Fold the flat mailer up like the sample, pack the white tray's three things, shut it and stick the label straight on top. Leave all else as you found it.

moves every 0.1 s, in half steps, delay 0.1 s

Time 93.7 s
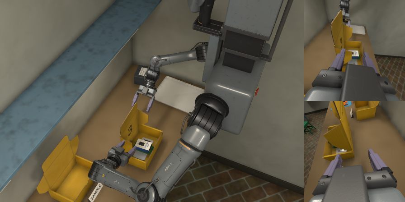C547 R487865574466559427409500542091e577790612 L479842497545533583587506451055e501788401

R461530532540500481500 L553418525501496532500e547468429
R461544523536500484500 L517446553493482548500e539482456
R465556512529500486500 L483468574490468558500
R473562494519500491500 L469476580491462562500
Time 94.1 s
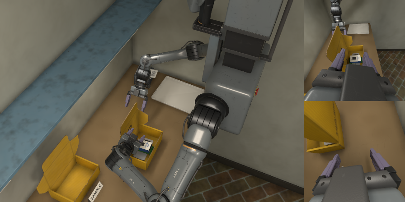C547 R478873579475581446409500542094e563785609 L486827505526546585585530457055e512782387

R479564474509500497500 L465478579490460564500
R479558460 L465478579488460565500
R477544453 L467478573489462562500
R478526457 L473478561491470550500
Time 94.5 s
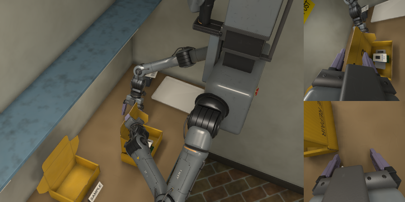C547 R472887572478585451409500542094e547785592 L478821524470553580568570479055e522796396

R483516461 L479484548492474539500
R482512463 L480486544492476537500
R482510463e471494453 L482488543492478537500
R481508460e472492449 L482486543492478537500
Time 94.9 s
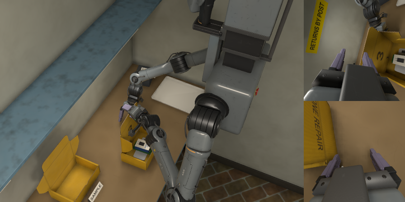C547 R469890564478585452409500542094e542784584 L474817532446546570551584485055e531806407

R482506465e476492450 L486486539491478535500
R485502474e485494466 L490490531492484527500
R492502485e494500486 L493494521494490519500
R495502490e501502498 L496496513498494512500
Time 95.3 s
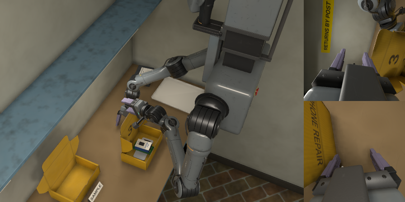C547 R466891558478585452409500542094e537783574 L471815539428536559534593485055e539814426

R497502495e503502505 L498498508
hold
L499498502499500502500
hold
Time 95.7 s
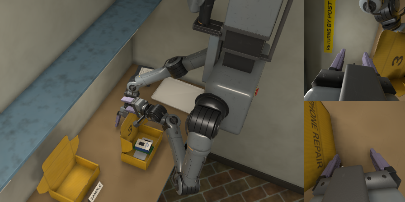C547 R465891557478585452409500542094e537783574 L470814540426533558531594486055e540815429

hold
hold
L492506500500498500500
L485514500500496500500
L492526500
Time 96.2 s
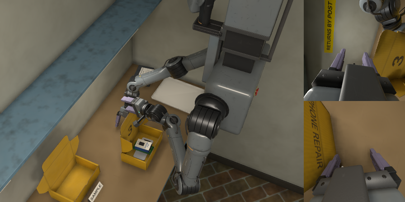C547 R465891557478585452409500542094e537783574 L470815540425533557531594486055e540815430

L501532498
L513528492
L524516489
L529512488
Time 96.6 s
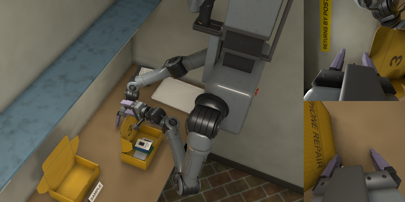C547 R465891557478585452409500542094e537783574 L469820540424533557531594486055e541815428

L533514487
L536522486
L538532485499500497500
L536544486497500495500
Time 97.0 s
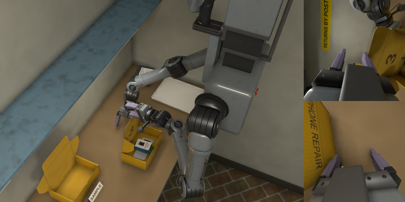C547 R465891557478585452409500542094e537783574 L476821537424532557530594487053e546815425

L531554487495500488500
L526562489490500478500
L519552493487500473500
L516542495487500473500
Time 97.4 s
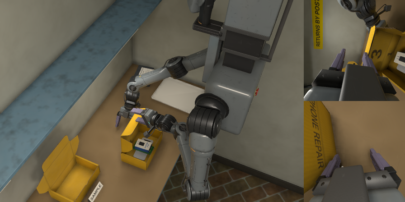C547 R466891557478585452409500542094e537783574 L483830534427541555538591483055e550814422

L516534495489500476500
L514532496491500476500
L514532496491500476500
L514532496490500478500
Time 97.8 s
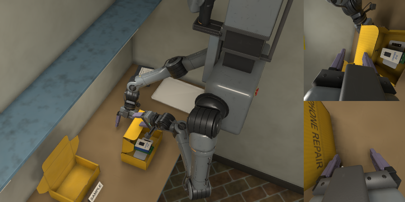C547 R465891557478585452409500542094e537783574 L486838532436558551554581476055e551815424

R503500499 L516532495490500478500
R506502494 L516534495490500478500
R509500492500498500500 L517536493490500478500
R508500494e516506528 L523540493492500479500
